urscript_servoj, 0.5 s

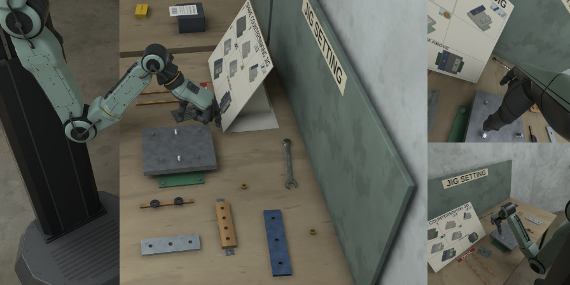R joints -58 6 134 -10 -104 11, 331 377 109, 0 0 -100, 74 67 0, 71, tips 19 -6 149, 19 116 150, 8 52 90, -13 49 80. Torso joints 631. Base. Camera 1370 -306 1223, -58 41 -70, 58 81 0
servoj([-1.0139, 0.1019, 2.3345, -0.1664, -1.8074, 0.1834])
rq_move(98)
set_thumb([0.019, -0.006, 0.149])
set_index([0.019, 0.116, 0.150])
set_middle([0.008, 0.052, 0.090])
set_ring([-0.013, 0.049, 0.080])
set_torso([0.631])
set_base([0.000, 0.000, 0.0000])

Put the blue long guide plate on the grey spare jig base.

servoj([-0.7326, 0.2387, 2.1555, 0.0446, -1.7461, -0.0513])
rq_move(159)
set_thumb([0.020, 0.014, 0.143])
set_index([0.020, 0.096, 0.140])
set_middle([0.008, 0.052, 0.089])
set_base([0.000, 0.000, -0.0001])
